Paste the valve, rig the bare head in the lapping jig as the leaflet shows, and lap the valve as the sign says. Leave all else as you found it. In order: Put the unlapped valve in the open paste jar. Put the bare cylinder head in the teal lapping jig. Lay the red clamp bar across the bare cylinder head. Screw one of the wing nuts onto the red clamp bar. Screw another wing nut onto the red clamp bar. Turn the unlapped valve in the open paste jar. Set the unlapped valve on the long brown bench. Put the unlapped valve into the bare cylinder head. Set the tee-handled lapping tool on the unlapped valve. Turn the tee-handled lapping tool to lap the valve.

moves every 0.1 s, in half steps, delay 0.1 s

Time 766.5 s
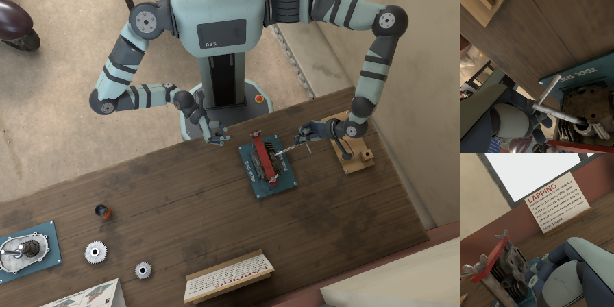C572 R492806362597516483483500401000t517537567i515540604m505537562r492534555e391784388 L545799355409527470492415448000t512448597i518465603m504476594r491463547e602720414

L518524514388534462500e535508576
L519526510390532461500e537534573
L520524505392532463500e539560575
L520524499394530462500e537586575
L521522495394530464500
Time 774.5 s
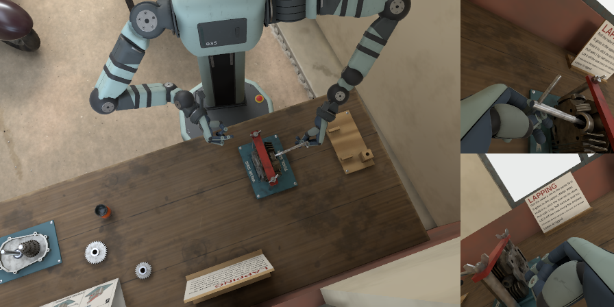C572 R492806363597517483483500401000t517537567i515540604m505537562r492534555e391784387 L548805354409529471463468587000t512448597i518465603m504476594r491463546e613741435

L519504487400528469500
L516496488393530469500
L513492495418522477500
L511494501458510490500
hold
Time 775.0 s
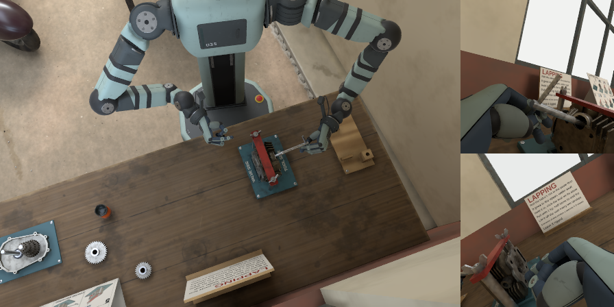C572 R492806362597517483483500401000t517537567i515540604m505537562r492534555e391784387 L549806350409530470483539591000t513448597i518464603m504476594r491463546e609752420

hold
L508492508537486516500
L505492513577474528500
L502490518593470535500
Re501498498 L502490516593470533500e517458586
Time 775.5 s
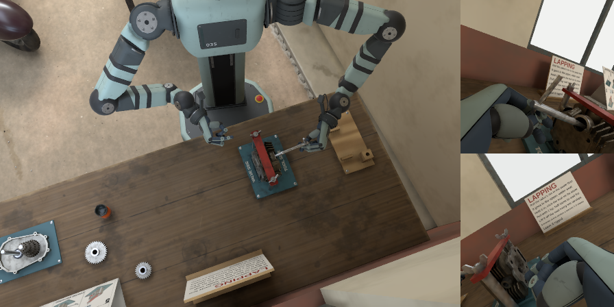C572 R492806362597517483483500401000t517537567i515540604m505537562r492534555e391784387 L549805352409529470470506595000t512448597i518464603m504476594r491463546e611747425

L503492512594470532500
L502490510599468535500
L504490507606466536500
L505488505607464533500
L507488502607464533500
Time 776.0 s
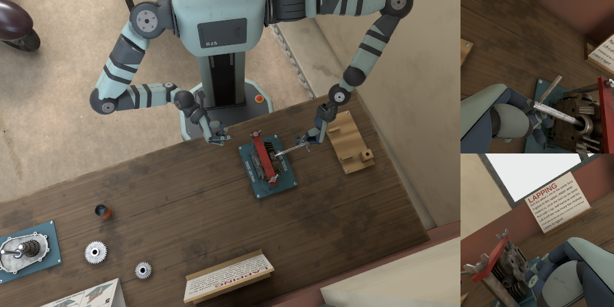C572 R492806363597517483483500401000t517537567i515540604m505537562r492534555e391784387 L547803355408528471461424552000t512448597i518464603m504476594r491463546e612734435

L506486501610462535500
L508488498612462536500
L511490495614462536500
L511492493614462536500
L513494493614462536500t507480484
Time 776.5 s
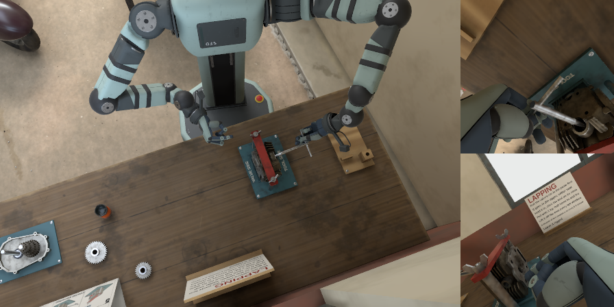C572 R492806362597517483483500401000t517537567i515540604m505537562r492534555e391784387 L546799354409528470492416447000t512448597i518465602m504476594r491463547e601721412

L513496493614462536500
L513496493614462536500
L512496497594468530500
L509498510518492506500t506481485
L505500521439518480500
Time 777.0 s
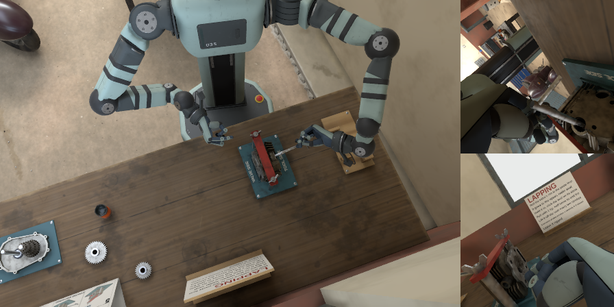C572 R492806362597517483483500401000t517537567i515540604m505537562r492534555e391784387 L546797351409528470525480405000t512448597i518465603m504476594r491463546e599735402

L505504528399530465500
L507512527390532461500
L512518524388534462500e523456568
L515522519390534461500e528482571
L518524514390534461500e535508576
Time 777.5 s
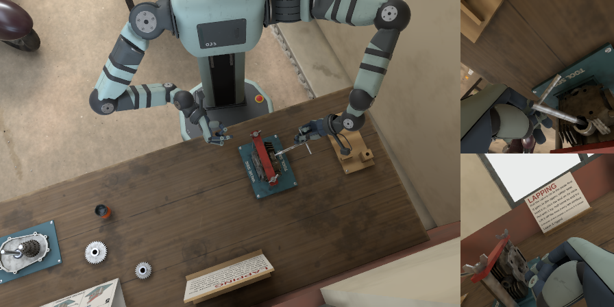C572 R492806362597516483483500401000t517537567i515540604m505537562r492534555e391784387 L545799356409527470487410458000t512448597i518465602m504476594r491463547e602721414

L519524510390532461500e537532575
L519524503391532461500e539560573
L520524499394530462500e537584573
L519522495395530466500e529596567
L521520493397528466500
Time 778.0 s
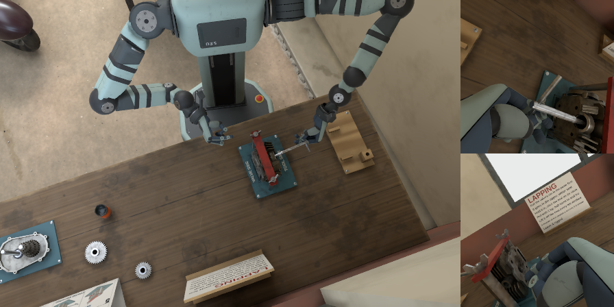C572 R492806363597517483483500401000t517537567i515540604m505537562r492534555e391784387 L547804356408528471460426554000t512448597i518465602m504476594r491463546e611730432

L522516488399526467500
L521512486404524468500
L519506487402526469500
L517498487395530468500
L513492495427522479500
